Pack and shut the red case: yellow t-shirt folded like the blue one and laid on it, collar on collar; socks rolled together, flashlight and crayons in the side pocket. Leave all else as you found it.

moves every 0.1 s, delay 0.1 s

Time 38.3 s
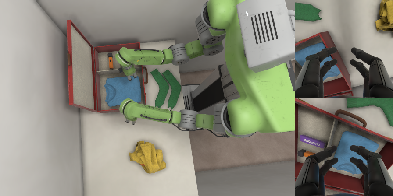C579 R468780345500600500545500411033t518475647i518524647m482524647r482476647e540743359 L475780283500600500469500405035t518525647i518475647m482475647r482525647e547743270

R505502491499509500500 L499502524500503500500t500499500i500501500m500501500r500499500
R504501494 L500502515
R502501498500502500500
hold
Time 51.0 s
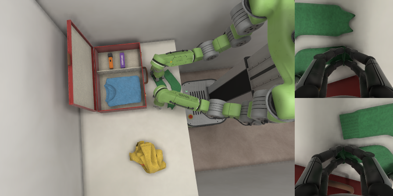C579 R512811351500600500547500412000t518491644i518506644m482508644r482492645e585759371 L515811305500600500466500406000t518509645i518493644m482492645r482508644e589756285

Rt500513494i500482491m500480490r500520490
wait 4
Ri500482490
hold
hold
R501495500 L501494500
R501488500 L501488500
R501484500 L501484500
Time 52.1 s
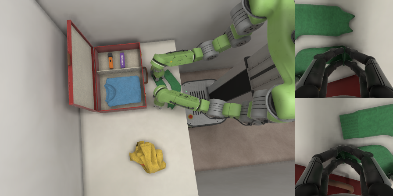C579 R512810351500600500547500412000t518491645i518505644m482507644r482492645e585758371 L515809305500600500466500406000t518509645i518493644m482492645r482508645e589756285

R502484500 L503485500
R504485500 L504486500
R506487500 L506488500
R510491500 L510491499
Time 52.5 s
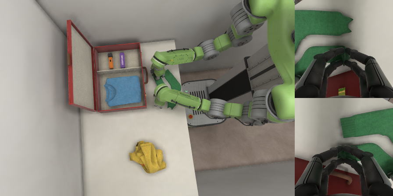C579 R513803351500600500547500412000t518491645i518505644m482507644r482492645e585756371 L516803305500600500466500406000t518509645i518493644m482492645r482508645e589754285

R514493500 L514494499
R518497499 L519498499
R520499499 L521500499
R521500499 L521500498
